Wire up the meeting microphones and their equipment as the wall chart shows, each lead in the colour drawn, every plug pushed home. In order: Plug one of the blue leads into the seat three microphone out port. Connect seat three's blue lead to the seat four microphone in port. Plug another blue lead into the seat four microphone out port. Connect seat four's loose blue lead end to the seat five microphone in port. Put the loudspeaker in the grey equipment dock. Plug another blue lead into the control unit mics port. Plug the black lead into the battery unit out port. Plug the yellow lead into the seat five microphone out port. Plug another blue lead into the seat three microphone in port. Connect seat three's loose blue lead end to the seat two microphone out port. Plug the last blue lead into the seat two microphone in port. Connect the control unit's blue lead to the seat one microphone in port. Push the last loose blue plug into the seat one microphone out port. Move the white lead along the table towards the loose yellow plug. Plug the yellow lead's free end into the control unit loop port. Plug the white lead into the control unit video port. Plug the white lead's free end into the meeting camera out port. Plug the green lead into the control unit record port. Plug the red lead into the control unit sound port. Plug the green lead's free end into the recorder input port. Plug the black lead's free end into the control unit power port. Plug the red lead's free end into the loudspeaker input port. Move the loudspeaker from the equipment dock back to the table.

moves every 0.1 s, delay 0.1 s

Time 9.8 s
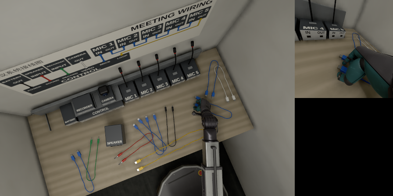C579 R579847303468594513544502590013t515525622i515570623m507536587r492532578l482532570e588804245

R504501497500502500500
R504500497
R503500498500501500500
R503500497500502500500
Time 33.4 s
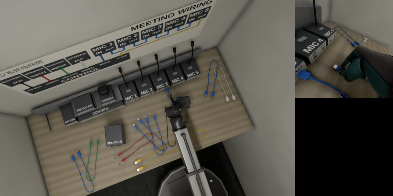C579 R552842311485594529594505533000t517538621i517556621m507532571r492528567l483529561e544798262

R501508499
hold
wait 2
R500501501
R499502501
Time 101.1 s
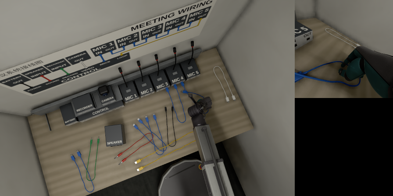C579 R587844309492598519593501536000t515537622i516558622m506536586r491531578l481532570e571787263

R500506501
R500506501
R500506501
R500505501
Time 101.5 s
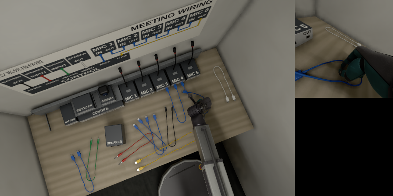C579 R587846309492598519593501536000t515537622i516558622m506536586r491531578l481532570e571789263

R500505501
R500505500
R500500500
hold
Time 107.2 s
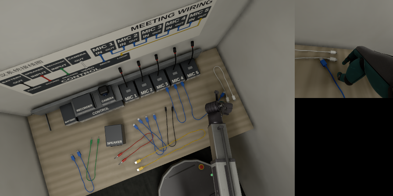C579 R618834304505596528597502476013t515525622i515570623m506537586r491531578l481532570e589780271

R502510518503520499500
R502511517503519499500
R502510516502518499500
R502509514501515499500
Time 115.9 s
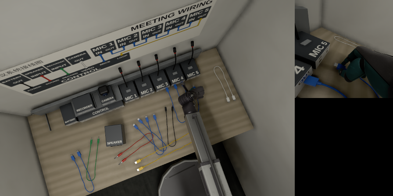C579 R575842330494596528596498529000t516537621i517563622m507532572r492528568l483530561e559789281

R498502508
hold
hold
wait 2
R500500502
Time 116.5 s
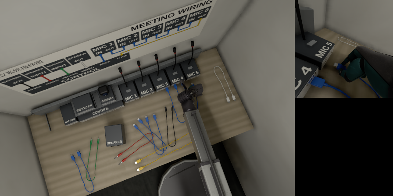C579 R574843332494596528596498529000t516537621i517563622m507532572r492528568l483530561e559789283

R499500504
R498500505
R497501505
R497500505
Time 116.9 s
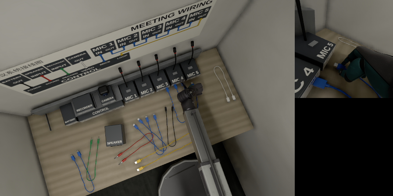C579 R574843333494596528596498529000t516537621i517563622m507532572r492528568l483530561e558789284

R498500505
R498500505501501500500
R497500505
R497500505
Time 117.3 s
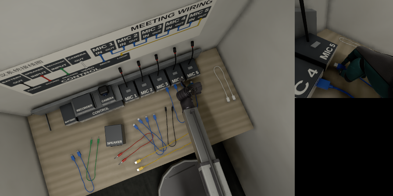C579 R573843335494595529596498528000t516537621i517563622m507532572r492528568l483530561e557789286

R498500505
R498500505
R498500505
R498500505
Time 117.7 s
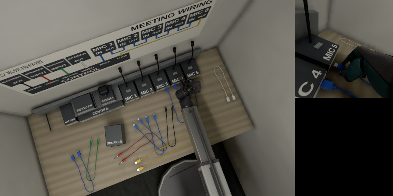C579 R572843337494595529596498528000t516537621i517563622m507532572r492528568l483530561e556790289

R499500505
R499500504
R499500503
R499500503
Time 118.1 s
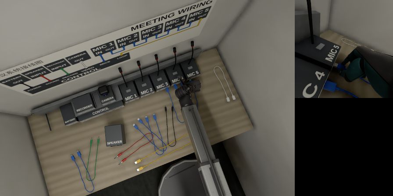C579 R571843339494595529596498528000t516537621i517563622m507532572r492528568l483530561e556790290

R499500503
R499500503
R499500503500501501500
R499500504500502501500
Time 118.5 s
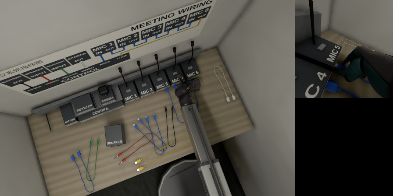C579 R571843340494595529596498528000t516537621i517563622m507532572r492528568l483530561e555790291

R498500505500502500500
R498500506500502500500
R498501506500503500500
R498501507500503500500
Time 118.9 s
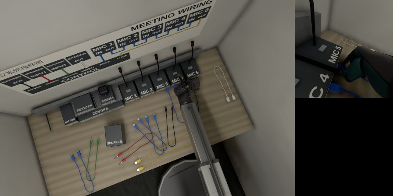C579 R570843341494595529597498524000t514538621i517563622m507532572r492528568l483530561e554790294

R497501507500503500500
R497501507
R497501507
R498501507
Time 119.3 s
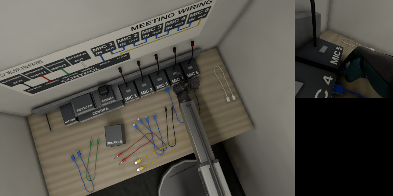C579 R570843343495596529598498521000t512538620i516564622m507532572r492528568l483530561e553790296

hold
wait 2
R498501503t505513495i502485496r500500499l500500501
R498501502t501500500i500499500r500500501l501500500
Rt500499500i500501500r499500500l501500500
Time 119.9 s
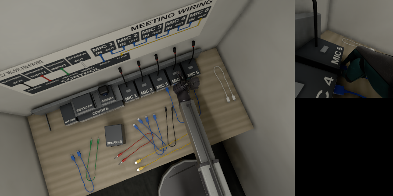C579 R570843343495596529598498521000t511538620i516564623m507532572r492528568l483529561e553790296

R499501502r500500499l501500500
R500501500t500499500i501500500r500500499
R501499499
R501494498t501495500i500504500m500500501r499500500l500500501
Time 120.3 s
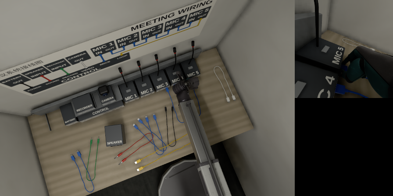C579 R569843343495595529598498522000t511536621i517566623m507532572r492528568l483529561e552790296

R501487496t503489501i499507500m500502507r499500503l500500503
R501482494t503489501i498507500m500502509l500502506
R501482494t503493501i499504500m499503509r500501503
R501488497i499500500m499501503r500501503
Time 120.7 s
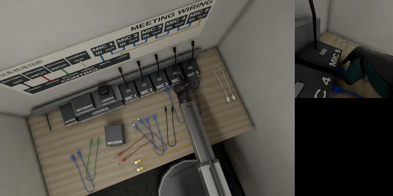C579 R570837341495595530598498522013t514526621i516573623m507534581r492529572l482530565e553784294

Ri499498500m500501503r500501503
Rm500501503r500501503l500501502
Ri500497500l500501502
R500499498m500501503r500501502l500501502
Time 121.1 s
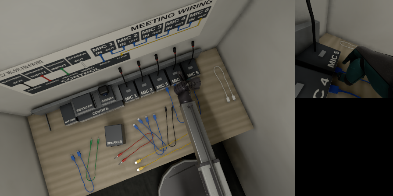C579 R570836341495595529598498522013t515525622i515571623m507535584r492530576l482531568e553783294

R503493490m500501503l500501502
R507485480r499501502l500501502
R512477470
R514472464
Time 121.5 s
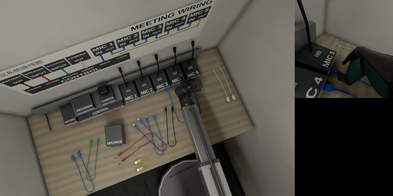C579 R572830333495595530598498522013t515525622i515570623m507536587r491531578l482532570e556778286

R515469460l501500501
R515468458
R515468458
R515469459l500500501
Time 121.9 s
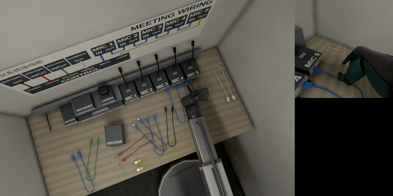C579 R578818318495595530598498522013t515525622i515570623m507536587r491531579l482532570e560769273

R514472463
R513476468
R511480473
R508485480
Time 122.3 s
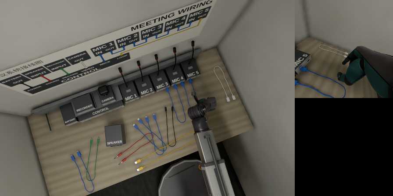C579 R585806302495595530598498522013t515525622i515570623m507536587r491531579l482532571e567757254

R504492490
hold
R500500501
hold
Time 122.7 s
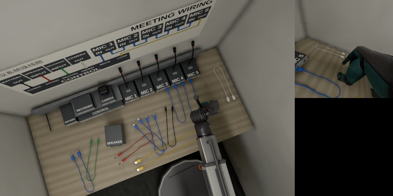C579 R586804299495595529598498522013t515525622i515570623m507536587r491531579l482532571e568755251

hold
B501504500
B503511500
B506519500
B508527500
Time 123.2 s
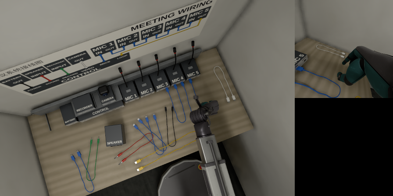C579 R583804299495595529598499522013t515525622i515570623m507536587r491531579l482532571e564755250

B510535500
B512542500
B514549500
B516554500
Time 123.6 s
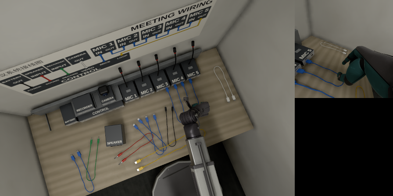C579 R567804296495595529598498522013t515525622i515570623m507536587r491531579l482532571e547755248

B518560500
B519563500
B520566499
B520569499
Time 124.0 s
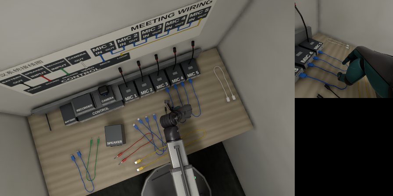C579 R541804292495595529598498522013t515525622i515570623m507536587r491531579l482532571e520755244

B521572500
B521572500
B521571500
B520569500
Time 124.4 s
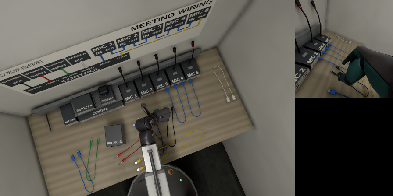C579 R511804288495595529598498521013t515525622i515570623m507536587r491531579l482532571e490755239

B519567500
B519564499
B518559499
B516554500
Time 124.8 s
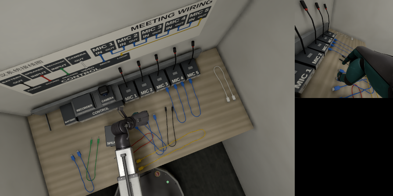C579 R483803283495595530598498521013t515525622i515570623m507536587r491531579l482532571e462755235

B514548500
B512541500
B510535500
B508527500
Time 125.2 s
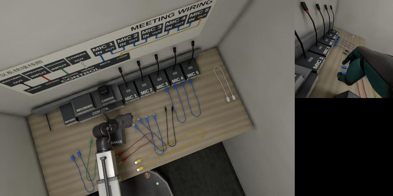C579 R465804280495595529598498521013t515525622i515570623m507536587r491531579l482532571e448755232

B506519500
B503511500
hold
hold
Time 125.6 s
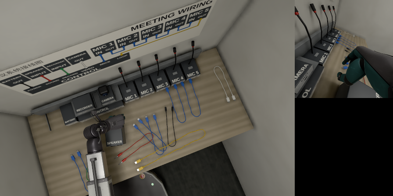C579 R456804279495595529598498521013t515525622i515570623m507536587r491531579l482532571e438755231

hold
hold
Ri500501500
Rt500494502i499509500m499503504
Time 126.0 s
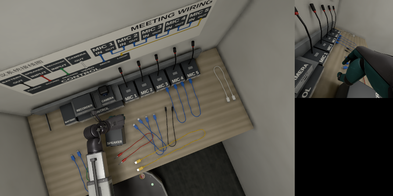C579 R456804279495595529598498521013t515525622i515570623m507536587r491531579l482532571e438755231

Rt499475503i500530496m498519518r499506512l500501503
Rt500453495i502550485m497553528r496537534l495518524
Rt499450486i503551476m498578517r496578531l489555531
Rt500463483i505531482m499570502r496589510l487584507
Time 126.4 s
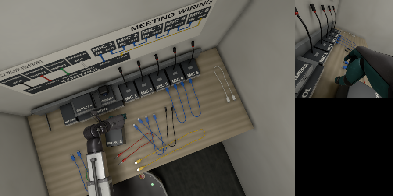C579 R456804279495595529598498521080t514493623i516607616m504568612r489549603l479539585e438755231

Rt500479485i505511490m501544489r500564492l489571488
Rt501491491i504504495m501522490l496542476
Rm500511494r501513491l501512488
R500500500t501500499i500498502m500504500r501502499l503500500
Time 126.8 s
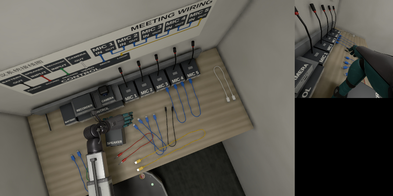C579 R456804279495595529598498521093t514464607i521628601m504626606r487626604l467618585e439755231

R498500492499501500500t500505503i500493507m500496505r500497503
R496500481498502500500t500509506i500490509m500492508r500492507
R494499471497502500500t500509508i500495504m500495504r500496504l501498503
R493499465496503500500t500505504i500495504m500495504r500496504
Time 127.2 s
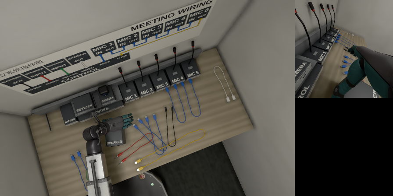C579 R456804275496596528598498520093t515467608i521623606m504626608r487626605l470618584e438755228

R492499463496503500500t500503504m500496503r500497503l501498503
R492500465496503500500t500503503i500499500m500499500
R493500468497502500500t500510506i500496502m500498501
R494500474497502501500t500500501i500500501m500499501
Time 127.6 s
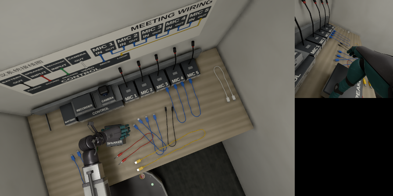C579 R453803260497597524599499516093t515473614i521619609m504621612r488621610l471616587e435753216

R496500480497502501500t500502501i500499501m500499501
R497500486t500509503i500495502m500497501
R498500492t500498498i500501499m500500501
Ri500502499
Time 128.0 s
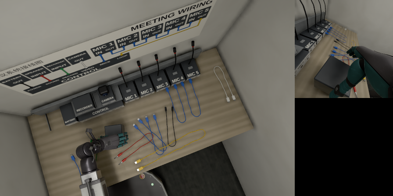C579 R451803250497598521599500514093t515481618i521615611m504619613r488621610l471615588e434753208

Rt500492496m500501500
hold
hold
R500501502499501500500
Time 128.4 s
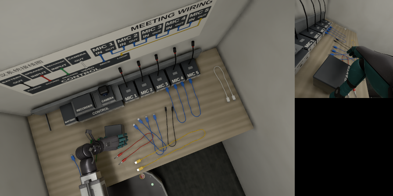C579 R451803250497598521599500514093t514475615i521619609m504620613r488621610l471615588e434753209

R499502503
R499504504
R499504504500501500500
R499504505
